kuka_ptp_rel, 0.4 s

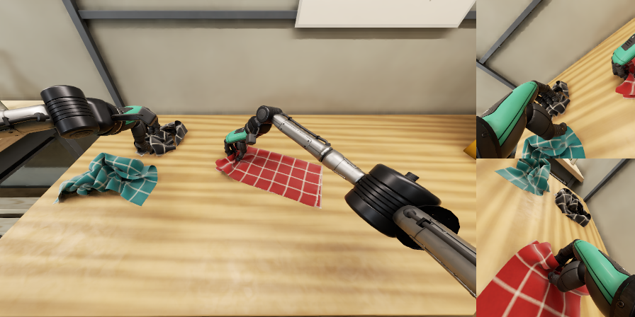R joints 72 11 -59 53 77 -62 -37, 633 12 835, -1 1 -100, 40 91 1, 8, tips 15 33 123, 21 56 125, 4 57 125, -12 53 121, -27 54 109. L joints 125 71 -118 124 48 -55 68, 546 243 987, 25 0 -97, -97 0 -25, 50, tips 15 -14 124, 21 -79 125, 4 -79 125, -12 -79 121, -28 -82 110. Torso joints 227. Base. Head 0 35. Camera 150 0 1282, 73 0 -68, 0 -100 0

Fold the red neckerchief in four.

R: PTP_REL {A1 0.05, A2 -0.04, A3 -0.01, A4 0.03, A5 -0.04, A6 -0.05, A7 0.10}
R: GRIP(8.5)
R: SET_thumb({thumb_x 0.0, thumb_y 1.8, thumb_z 0.2})
R: SET_index({index_x 0.9, index_y -0.3, index_z -0.6})
R: SET_middle({middle_x 0.0, middle_y 1.0, middle_z -0.6})
R: SET_ring({ring_x 0.0, ring_y 4.6, ring_z 0.6})
R: SET_little({little_x 0.0, little_y 4.1, little_z 0.0})
L: PTP_REL {A1 -0.02, A2 0.04, A3 -0.02, A4 -0.05, A5 0.01, A6 0.07, A7 -0.05}
L: GRIP(50.3)
